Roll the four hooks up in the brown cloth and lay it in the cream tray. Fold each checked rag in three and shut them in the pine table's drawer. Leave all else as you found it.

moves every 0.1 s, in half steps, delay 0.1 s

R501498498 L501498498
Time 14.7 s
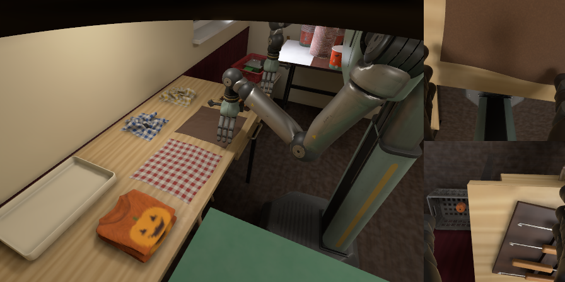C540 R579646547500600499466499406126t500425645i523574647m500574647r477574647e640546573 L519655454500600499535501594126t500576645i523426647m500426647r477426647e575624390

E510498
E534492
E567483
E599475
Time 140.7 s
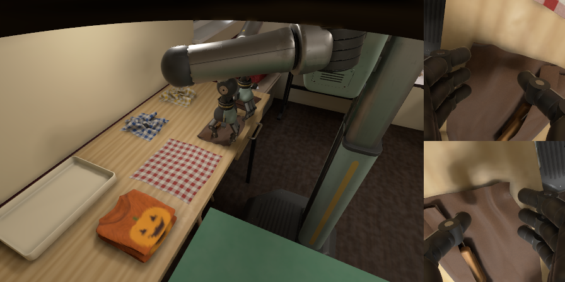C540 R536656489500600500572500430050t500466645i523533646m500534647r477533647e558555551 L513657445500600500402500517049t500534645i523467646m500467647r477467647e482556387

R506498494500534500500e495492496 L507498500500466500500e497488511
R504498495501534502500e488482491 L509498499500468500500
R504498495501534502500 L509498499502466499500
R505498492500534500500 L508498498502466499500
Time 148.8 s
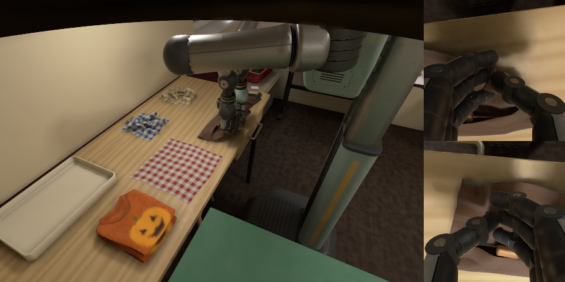C540 R533653482508600496472498404000t500497642i523504645m500510647r477504645e552553546 L518655451508600496438502422000t500505642i523495644m500488647r477495645e482553396

R488480507496478493500i500499500 L486478508498520492500
R484482509493478492500t500504498i500499500 L483480507499520491500
R483484510491480493500t500505498i500498500m500492497 L481484507499520491500t500496498e499474510
R483486510492482495500 L482488508499520491500e500466516
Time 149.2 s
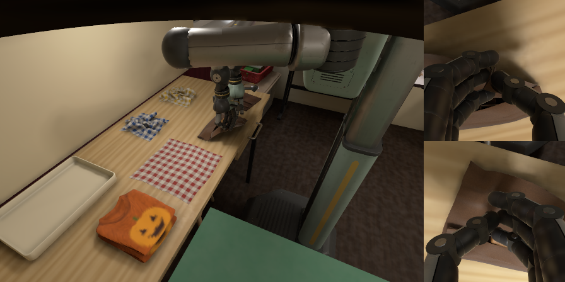C540 R530649484514599492488494401000t500497642i523503645m500510647r477502645e552549547 L514650453514599493426506432000t500505642i523496644m500488647r477495645e482549397

R491492505496488498500t500500501i500501501m500495498r500502501 L490492506
Rt500498501i500503501r500503501
R502500499t500498501m500496499 L503500498500500500500
Ri500502501r500501501
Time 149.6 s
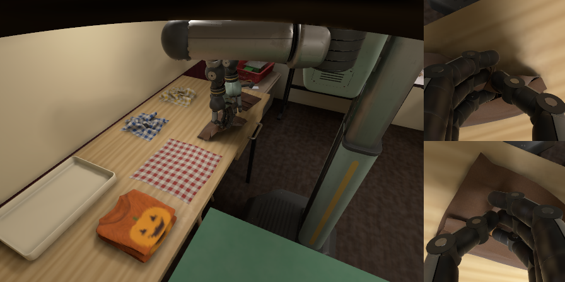C540 R528648485516598491495491400000t500495643i523504645m500509647r477504646e552548547 L512649454517598492422508438000t500505642i523496644m500488647r477495645e482544398

R502498499
R505500497501504502500t500498500i500501500m500498498r500501500 L501500497503494501500
R507504496502510503500t500497501i500502500m500498499r500502500 L502502496505490501500
R509506495505514504500t500492501i500506500m500502499r500506500 L503504494508488502500
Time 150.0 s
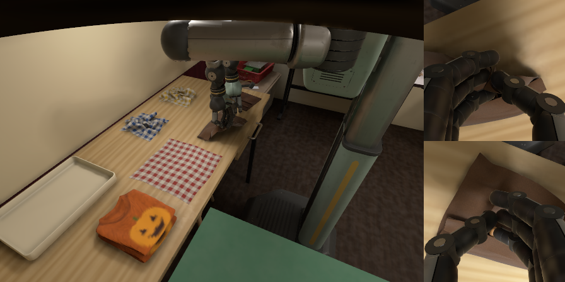C540 R528648484515599491492492401000t500494644i523505646m500509647r477505646e553548547 L513649454517598494425509435000t500505642i523496644m500488647r477495645e481545396

R510506494505514504500t500496502i500503501m500499500r500504501 L505504492508486502500
R510508494502512503500t500494501i500506501m500503500r500506501 L505504492507486500500
R513508495502512503500t500498501i500502501m500501500r500502501 L506506494507488500500
R513508495505514504500t500495500i500505500m500505500r500505500 L505508492508488502500
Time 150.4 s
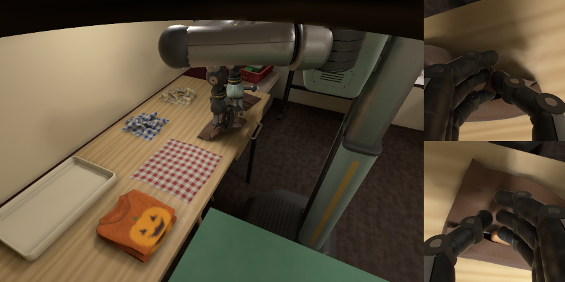C540 R530650483511599492482494402005t500488645i523510647m500510647r477511647e553550547 L513651453516599502431512428000t500505642i523496644m500488647r477495645e481547390

R513508495505514504500t500499500i500501500m500501500r500501500 L505506492508486502500
R514510492502512503500t500496500i500504500m500504500r500504500 L505506492508486502500
R512510493502514503500t500499500i500501500m500501500r500501500 L503506494508488502500
R512510493505514504500t500496500i500504500m500504500r500504500 L506504494507488500500
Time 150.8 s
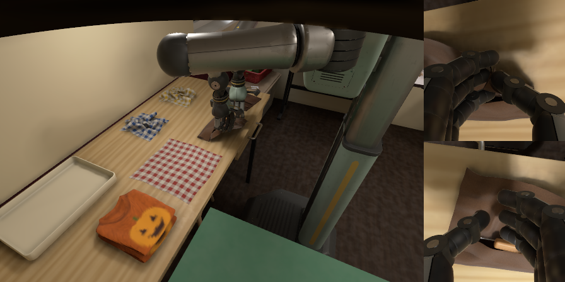C540 R532652482508599494473496404010t500486645i523513647m500513647r477513647e553552547 L514652452514599508438515423000t500505642i523496644m500488647r477495645e481549385

R515510494505512504500t500499500i500501500m500501500r500501500 L504502495507488500500
R515510494502512503500t500496500i500504500m500504500r500504500 L503502498505492501500
R512510493502514503500t500499500i500501500m500501500r500501500
R512510493505514504500t500496500i500504500m500504500r500504500
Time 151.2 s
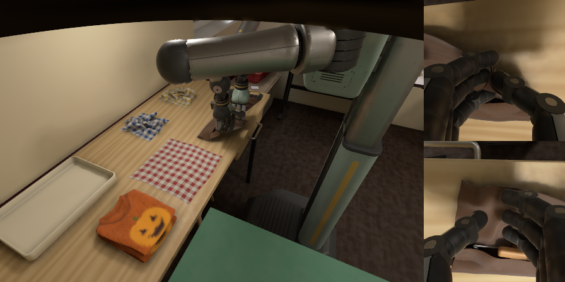C540 R535655480505600496462498407016t500483645i523516647m500516647r477516647e553555546 L514653451512598513443518420000t500505642i523496644m500488647r477495645e481551380

R513508495505512504500t500499500i500501500m500501500r500501500
R510506494503512505500t500496500i500504500m500504500r500504500 L502498499
R510506494503514505500t500499500i500501500m500501500r500501500
R510506494502514503500t500496500i500504500m500504500r500504500e493498492
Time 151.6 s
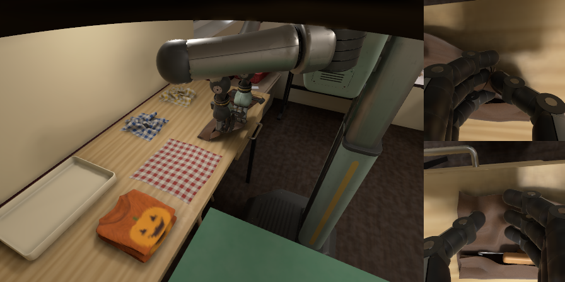C540 R537657479501600499453499412021t500480645i523519647m500519647r477519647e552557545 L514653451512598513443518420000t500505642i523496644m500488647r477495645e481551380

R509506495502512503500t500494500i500506500m500506500r500506500e489490490
Rt500490500i500509500m500509500r500509500
R502500499501502502500t500488500i500511500m500511500r500511500
Rt500489500i500511500m500511500r500511500
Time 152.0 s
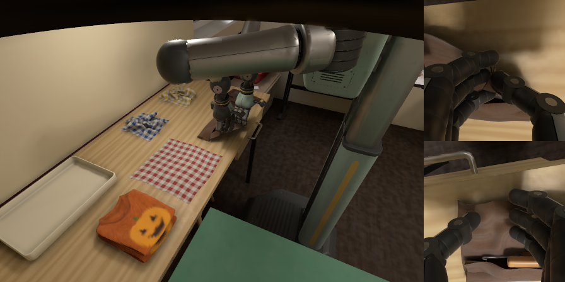C540 R538658479500600500448500414033t500474645i523525647m500525647r477525647e551556543 L514653451512598513443518420000t500505642i523496644m500488647r477495645e481551380

R503498501
hold
hold
R502502499
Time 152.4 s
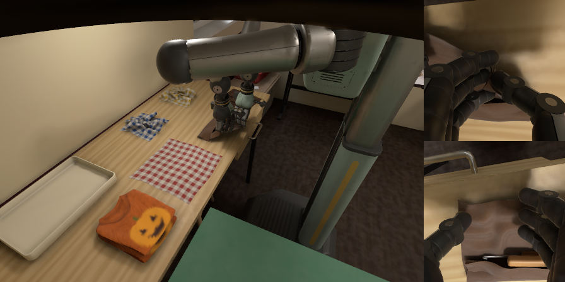C540 R538658479500600500448500414051t500466645i523534647m500534647r477534647e551556543 L514653451512598513443518420000t500505642i523496644m500488647r477495645e481551380

R500506500
R501508502
R503508501
R502508499
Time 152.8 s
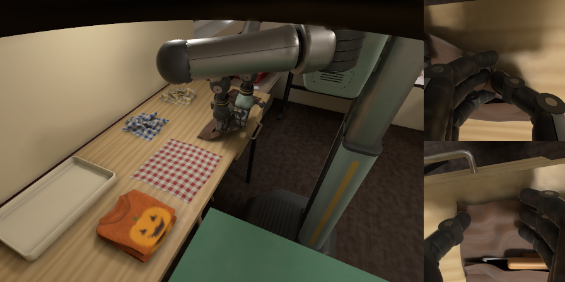C540 R538659479500600500448500414051t500465645i523534647m500534647r477534647e551557543 L514653451512598513443518420000t500505642i523496644m500488647r477495645e481551380

R502508499
R502508499
R500506500
R500504500
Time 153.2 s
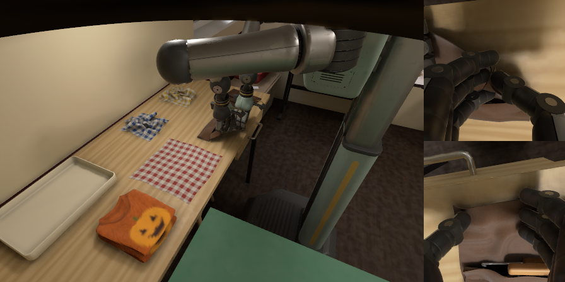C540 R538661479500600500448500414051t500465645i523534647m500534647r477534647e551558543 L514653451512598513443518420000t500505642i523496644m500488647r477495645e481551380

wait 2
Rt500499500
Rt500501500i500499500m500499500r500498500
Rt500504499i500498500
R499500498t500508498i500496499m500496499r500496499
Rt500512497i500494499m500494499r500494499
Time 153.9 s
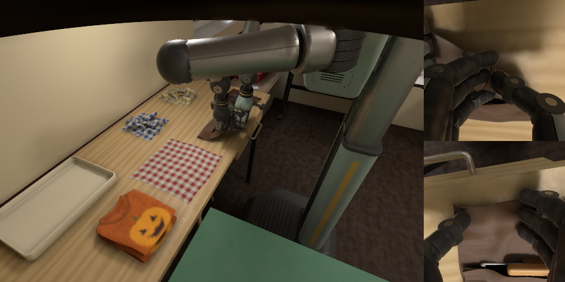C540 R537661479500600500448500414048t500467645i523533647m500533646r477532647e551559543 L514653451512598513443518420000t500505642i523496644m500488647r477495645e481551380

R501500497t500511498i500494499m500494499r500494499
R500500496t500509498i500494499m500494499r500494499
R500500496502500499500t500507499i500495500m500494500r500495500
R501500497t500506499i500495500m500494500r500495500
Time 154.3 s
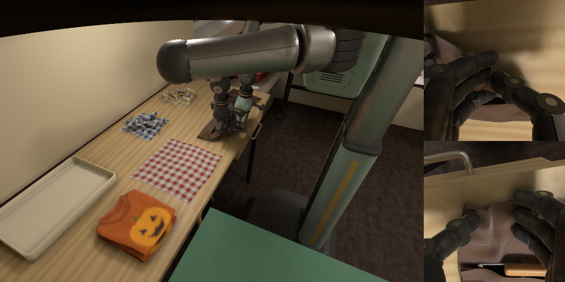C540 R537662478500600500448500414033t500477643i523527646m500528645r477527646e551559542 L514653451512598513443518420000t500505642i523496644m500488647r477495645e481551380

R501498497t500505500i500496500m500494500r500495500
R501500497t500505500i500495500m500494500r500495500
R500500496t500504500m500495500r500496500
Rt500505499i500496499m500495499r500496499
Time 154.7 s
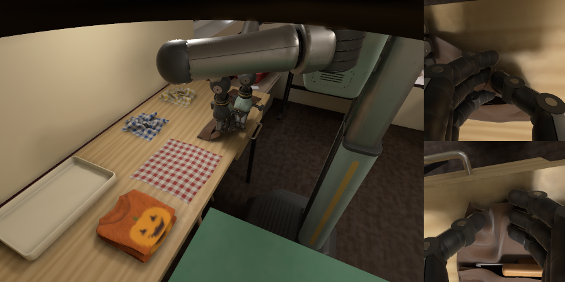C540 R536662477500600500448500414022t500482642i523522646m500522645r477521646e550559541 L514653451512598513443518420000t500505642i523496644m500488647r477495645e481551380

R501500497i500496499m500495499r500496499
R501500497t500504499i500496499m500495499r500496499
R500500496i500497500
Rt500503500i500497500m500497500r500497500
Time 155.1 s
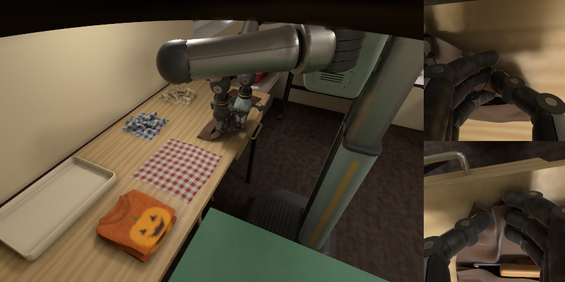C540 R536662477500600500448501414013t500486642i523517645m500517645r477517645e549559540 L514653451512598513443518420000t500505642i523496644m500488647r477495645e481551380

R501498497t500503500
R500498496i500498500m500498500r500498500
Rt500503500i500498500m500497500r500498500
R501500497i500497500r500497500
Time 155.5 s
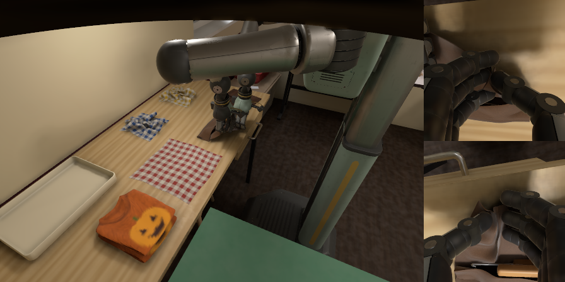C540 R536662476500600500448501414008t500489641i523515645m500515645r477515645e549559540 L514653451512598513443518420000t500505642i523496644m500488647r477495645e481551380

R500498496t500503500m500497500
R500498496i500497500r500497500
Rt500503500m500497500
R501500497i500498500r500498500
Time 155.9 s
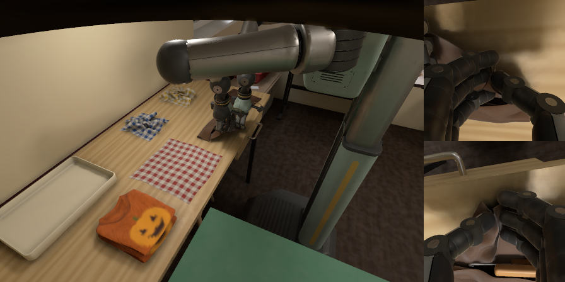C540 R535662475500600501448501414003t500492642i523512645m500512645r477512645e548559539 L514653451512598513443518420000t500505642i523496644m500488647r477495645e481551380

R500500496t500503499i500498500m500497500r500498500
R500498496t500503499i500497500m500497500r500497500
Rm500497500
R499500498t500504499m500496499
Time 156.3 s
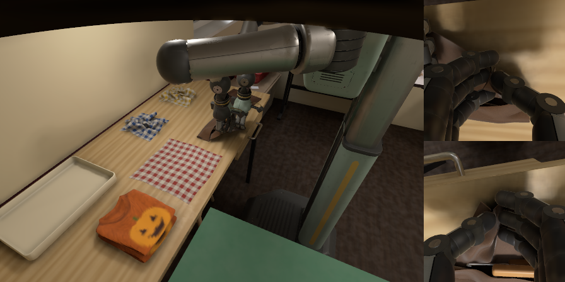C540 R535662474500600500448501414001t500493642i523509645m500512646r477509645e548559538 L514653451512598513443518420000t500505642i523496644m500488647r477495645e481551380

Ri500498500r500498500
Rm500496499
Rt500504499
Ri500499500m500495499r500499500
Rt500505499
Rt500505498i500499500r500499500
Ri500499500m500494499r500498500
Rt500505498i500498500
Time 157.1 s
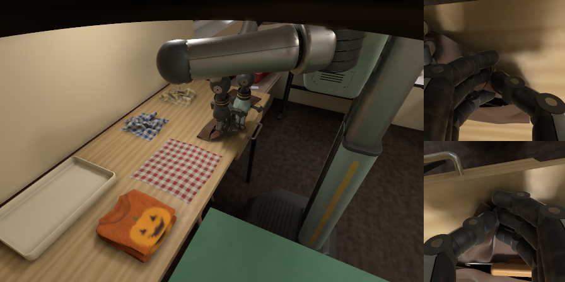C540 R535661474500600500448500414000t500493643i523506645m500511646r477506645e548559538 L514653451512598513443518420000t500505642i523496644m500488647r477495645e481551380

hold
hold
Rt500506497m500493498
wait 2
R499496503496498500500
R499492505493494500500 L504498502499502498500
R496488509493492500500
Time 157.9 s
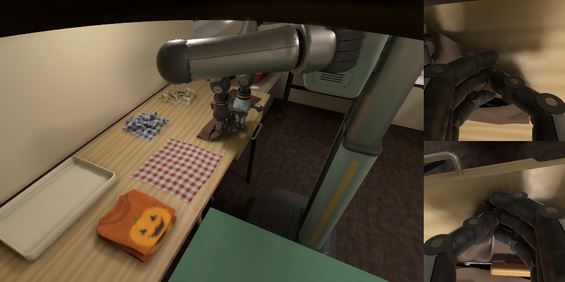C540 R534661474500600498449499414000t500493643i523505645m500511647r477505645e549559540 L514653451513598513443518420000t500505642i523496644m500488647r477495645e481551380

R496484509493492500500r500499500 L505498504499502498500
R493480509493492500500 L505498504499502498500
R493480509493492500500 L504496502499502498500
R493480509493492500500t500506498 L504496502499502498500
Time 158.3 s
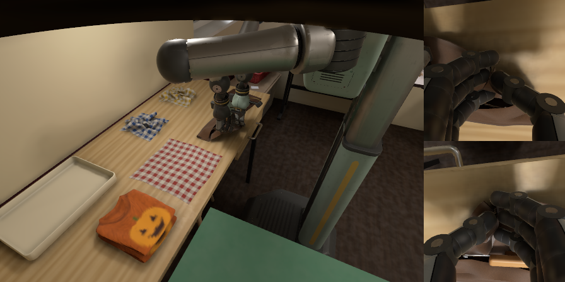C540 R533658476501600494454495411000t500493643i523505645m500511647r477505645e552557544 L515653452514598512442518421000t500505642i523496644m500488647r477495645e481551381

R493482509493492500500 L505498504499502498500
R493482509492492498500i500499500 L505498504499502498500
R493484509492492498500t500507497 L505498501499502498500
R495486508493492500500r500499499 L504498502
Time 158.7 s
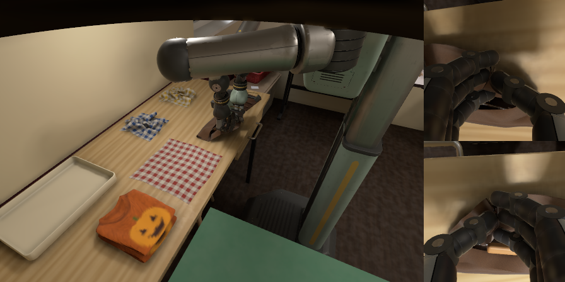C540 R531654478502599488460490409000t500494643i523505645m500511647r477504645e555554548 L515653453516598511441519421000t500505642i523496644m500488647r477495645e481551382

R497488506493494500500m500492497e511486514 L504498502499502498500
R499492503496496500500e509492511
Re502496503
hold
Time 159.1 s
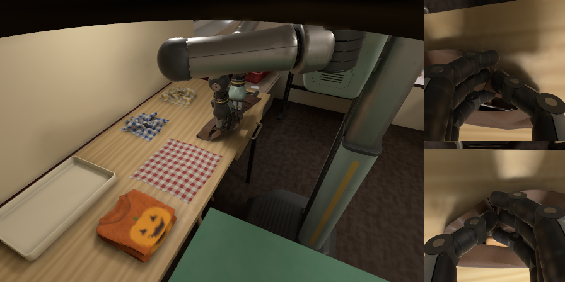C540 R530652479503599483464485408000t500494643i523504645m500512647r477503644e557552551 L516653453517598510440519422000t500505642i523496644m500488647r477495645e481551383

R502498499500500500500
hold
hold
hold
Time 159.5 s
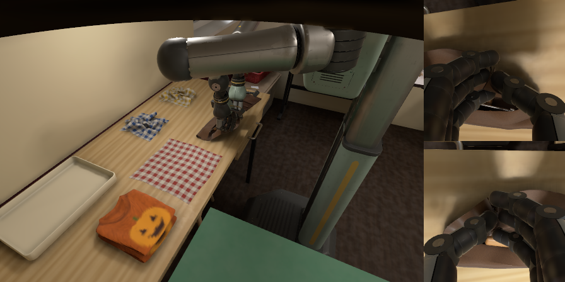C540 R530652479503599483464485408000t500494643i523504645m500512647r477503644e557552551 L516653453517598510440519422000t500505642i523496644m500488647r477495645e481551383

hold
R498496504497492499500 L497494502501506497500
R492490507492486498500 L491488505501512495500
R487484510489484497500 L488486507502516492500e499486503
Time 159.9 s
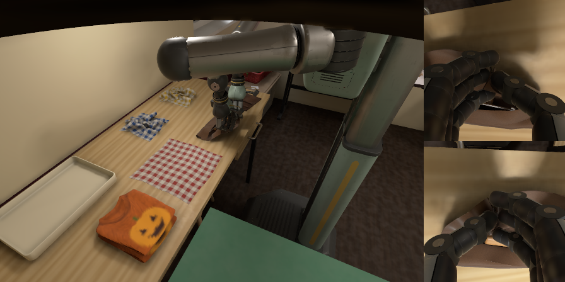C540 R530651480504598482468484407000t500494643i523504645m500512647r477503644e557552552 L515652453519598510438520424000t500505642i523496644m500488647r477495645e481551383

R486484511490484499500 L488486507502516492500e499482505
R486484511492482498500 L485484506500516493500e499488510
R487482513491482496500 L485484506500514493500e499490510
R484484512492484498500 L483486507500514493500
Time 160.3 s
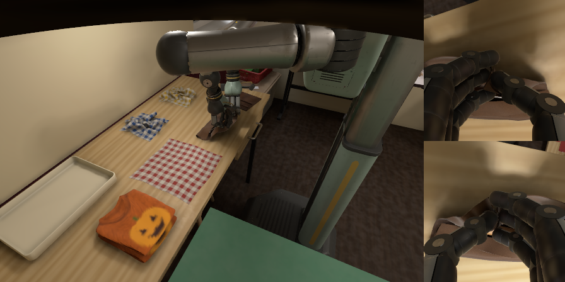C540 R526647482509596474481476405000t500494643i523504645m500512647r477503644e560548554 L511648455527596508430525433000t500505642i523496644m500488647r477495645e481547384

R484490512492484498500 L483490507500514493500
R481492511492484498500 L483492510503514494500
R481492511492486498500 L483494510503514494500
R482494513493486500500 L482494508501512495500
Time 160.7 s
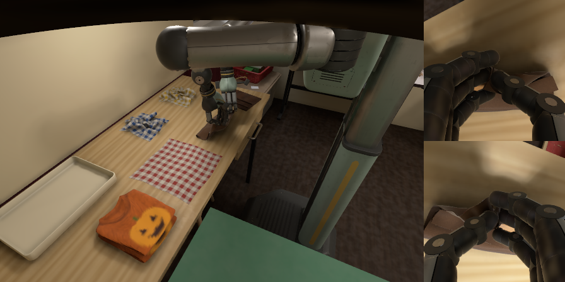C540 R522645485514594469492470405000t500494643i523504645m500512647r477503644e559547554 L507647457533594507425530441000t500505642i523496644m500488647r477495645e481545386

R482496513493486500500 L480496509501512495500
R482498513493486500500 L480496509503512494500
R482498513495488499500 L480496509503512494500
R481496511495486499500 L480496509501512495500
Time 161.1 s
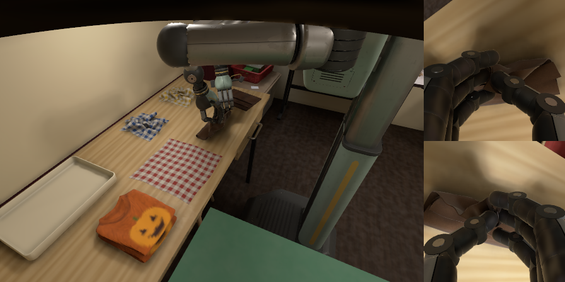C540 R518645487517593466501466406000t500494643i523504645m500512647r477503644e558546553 L503646459538593506422535448000t500505642i523496644m500488647r477496645e481545389

R483496510493486500500 L483496510501512495500
R484496509493486500500 L486498508503512494500
R488496507495488499500 L490498506503510494500
L495498503
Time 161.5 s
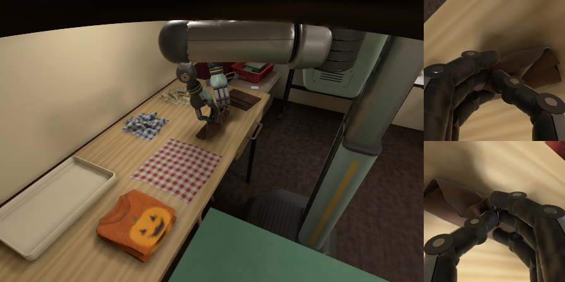C540 R513644490523590463511460409000t500494643i523504645m500512647r477503644e555545550 L499646462543590503420540456000t500505642i523496644m500488647r477496645e481544394

R500498500498498501500 L500498500500502500500
hold
L502498499
hold
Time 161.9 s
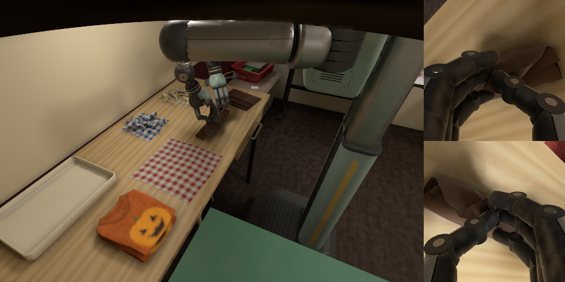C540 R513644490523590463512460409000t500494643i523504645m500512647r477503644e555545550 L499646462543590503419540457000t500505642i523496644m500488647r477496645e481544395

hold
hold
R497502502500498500500 L497500502500502500500
R490504506500496500500 L491502505502504499500
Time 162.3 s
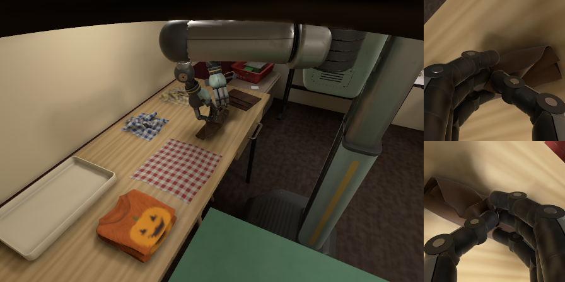C540 R513645490523590463512460409000t500494643i523504645m500512647r477503644e555545549 L498646462543590503419540457000t500505642i523496644m500488647r477496645e481544396

R484504509499496503500 L485504506503504501500
R483504510499496503500 L482506508503504501500
R483504510498496501500 L483506510502504499500
R483506510499496503500 L482506508503504501500
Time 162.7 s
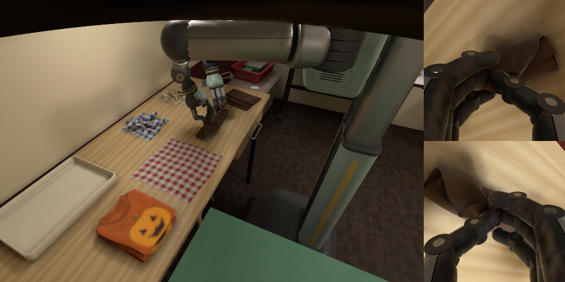C540 R509646492523590463515459410000t500494643i523504645m500512647r477503644e553546548 L495647464544590503418541460000t500505642i523496644m500488647r477496645e482544398

R483506510499496503500 L482506508501504502500
R484506509501496502500 L483506507501504502500
R486508508501496502500 L485506506503504501500
R488508507 L487508505
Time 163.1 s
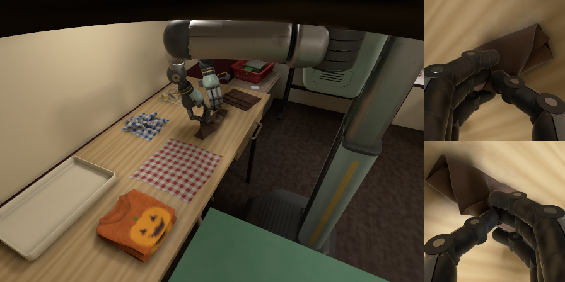C540 R505648494523590463518459411000t500495643i523504645m500512647r477503644e551546545 L490649466543590503417541463000t500505642i523496644m500488647r477496645e482545402

R487508505498498501500 L488508507500502500500
R488508507498498501500 L488508507501502502500
R491510508501498502500 L488510507501502502500
R491510505501498502500 L490510503
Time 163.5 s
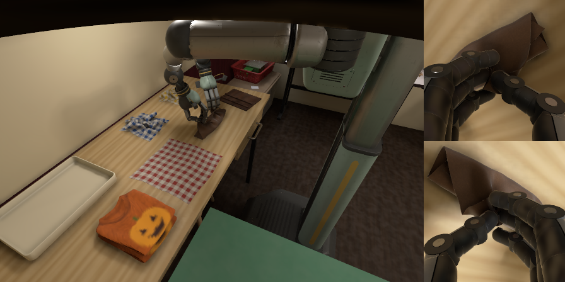C540 R502650496523590463520458411000t500495643i523504645m500512647r477503644e549547542 L487651468543590503416541465000t500505642i523496644m500488647r477496645e484547406

R492508502 L493508504502502499500
R493504504500498500500 L495506503
R497502502 L497502502501502502500
hold
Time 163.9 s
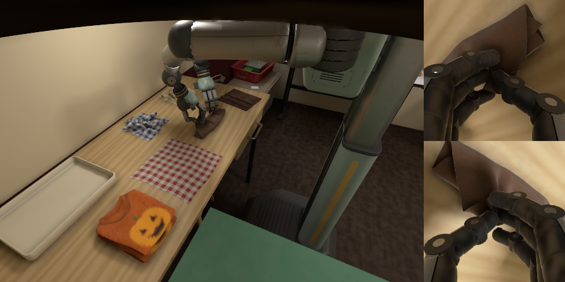C540 R500652497523590463521458412000t500495643i523504645m500512647r477503644e547548540 L485653469544590503416542466000t500505642i523496644m500488647r477496645e484548408

hold
hold
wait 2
L502498496
hold
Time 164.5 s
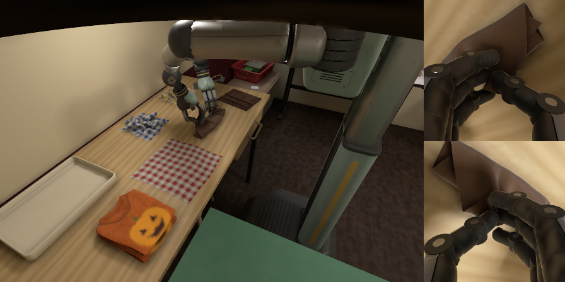C540 R500652497523590463521458412000t500495643i523504645m500512647r477503644e547548540 L485653469543590503415542467000t500505642i523496644m500488647r477496645e484547408

hold
hold
R501500502499498503500 L500500500500502500500
R499504503 L498502501
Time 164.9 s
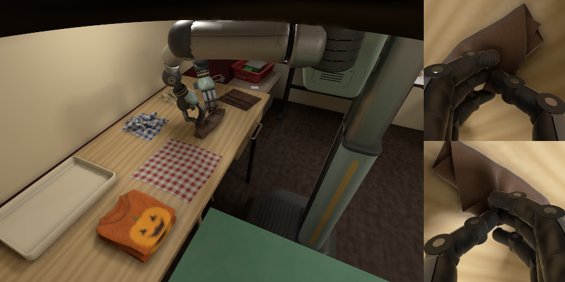C540 R500652497523590463521458412000t500495643i523504645m500512647r477503644e547548540 L485653468543590503415542467000t500505642i523496644m500488647r477496645e484547408

R498506504499498503500 L497506502503502501500
R495506503500496504500 L495508503504504502500
R493506504 L494506501
R493508504501498502500 L494506501502502503500
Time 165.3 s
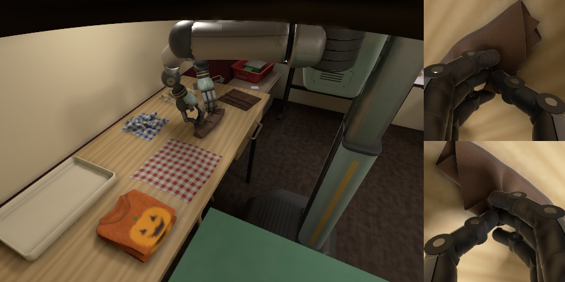C540 R498653498521591463525459412000t500495643i523504645m500512647r477503644e547549539 L484654469543590504414542469000t500505642i523496644m500488647r477496645e485548410

R495508503501496502500 L492508502504504502500
R496508505500496504500 L492508502
R498506504 L496506500501502502500
R498504504499498503500 L498504501502502503500
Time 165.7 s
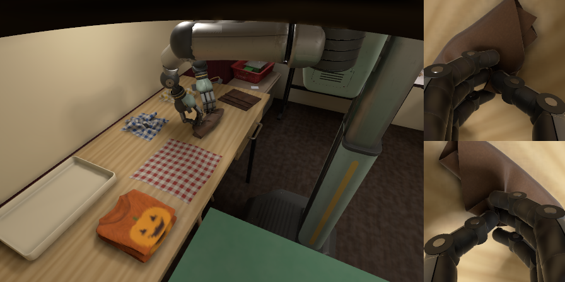C540 R497655499521591464527459413000t500495643i523504645m500512647r477503644e546550538 L482656470542591504413541472000t500505642i523496644m500488647r477496645e485549411

L500500500
hold
hold
hold
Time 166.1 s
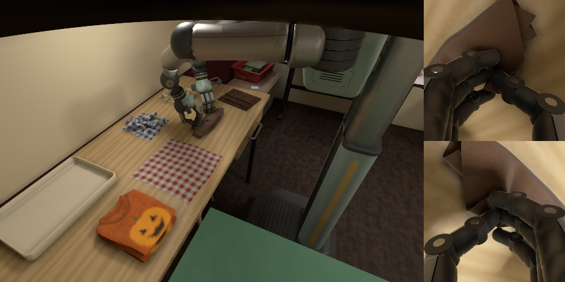C540 R496656499520591464528459413000t500495643i523504645m500512647r477503644e546550538 L481657470541591505413540473000t500505642i523496644m500488647r477496645e485549411

hold
R504498500
hold
hold
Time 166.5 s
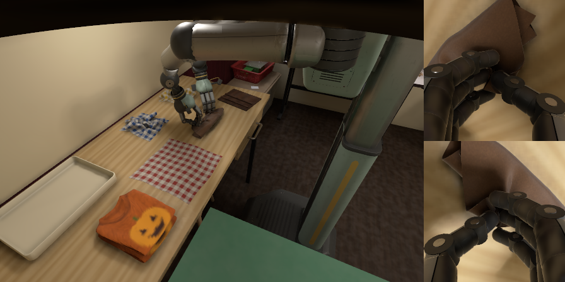C540 R496656499520591464528459413000t500495643i523504645m500512647r477503644e546550538 L481657470541591505413540473000t500505642i523496644m500488647r477496645e485549411

hold
R503500501t500505498r500501501 L501500497t500497499
R501500502t500500499i500502501m500494498r500503502 L499502498t500501501i500497501m500505498r500498500
R501502502t500493501i500508501m500499499r500508502 L499502498t500508502i500493502m500500499r500493501
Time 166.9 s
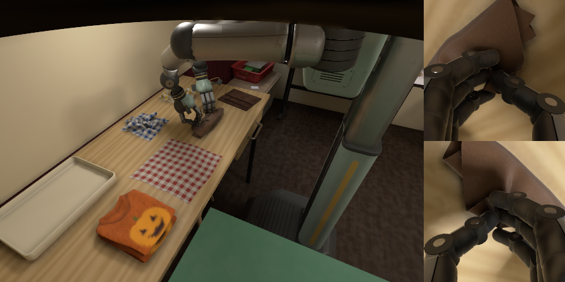C540 R496656499520591464528459413000t500495643i523504645m500512647r477504644e546550538 L481657470541591505413540473000t500505642i523496644m500488647r477496645e485550411

R499502503t500493502i500506502m500498499r500506502 L498502497t500507503m500501499
R499502503t500490502i500508501m500502499r500508501 L498502497t500511502i500492501m500497499r500491501
R499502503t500495502i500503501m500501500r500503501 L497502499t500506502i500497501m500498500r500496501
R500502504t500494501i500505500m500504500r500505500 L497502499t500506501i500495501m500495500r500495501
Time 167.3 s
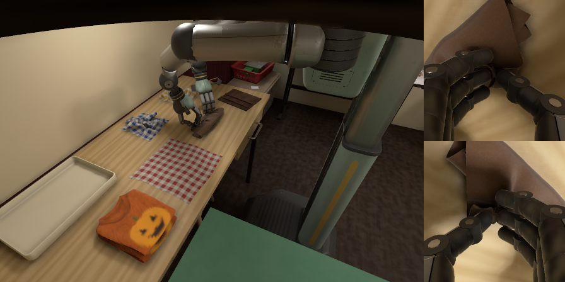C540 R496657500520591464528459413007t500488644i523511646m500512646r477511646e546551537 L480658470541591505413540473008t500513644i523488646m500488646r477488646e485550411

R500500504t500498500i500502500m500502500r500502500 L498500497t500502500i500498500m500498500r500498500
R501500506t500495500i500505500m500505500r500505500 L498500497t500505500i500495500m500495500r500495500
R503498505501498502500t500499500i500501500m500501500r500501500 L498498497500502500500t500501500i500498500m500499500r500499500
R506494506505494504500t500496500i500504500m500504500r500504500 L497494495501506506500t500504500i500495500m500496500r500496500
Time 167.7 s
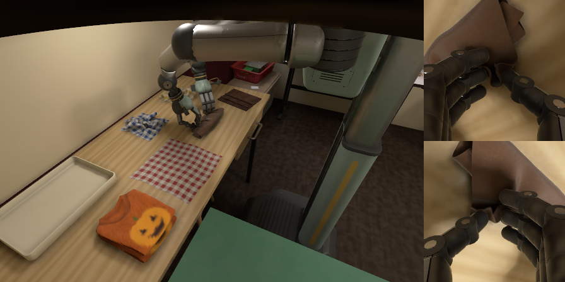C540 R495657502520591464529459413015t500483645i523516647m500516646r477515647e546551537 L479658470541591504413540473017t500518645i523484647m500483646r477483646e486551412

R507488508508490509500t500498500i500501500m500501500r500502500 L496488493504510511500t500502500i500498500m500499500r500499500
R508480509509488511500t500495500i500505500m500505500r500505500 L497482490505512513500t500505500i500495500m500495500r500495500
R509474511509486511500t500498500i500501500m500501500r500501500 L496476489504512514500t500502500i500499500m500499500r500499500
R508470514509486511500t500496500i500504500m500504500r500504500 L494472490504514514500t500504500i500496500m500496500r500496500
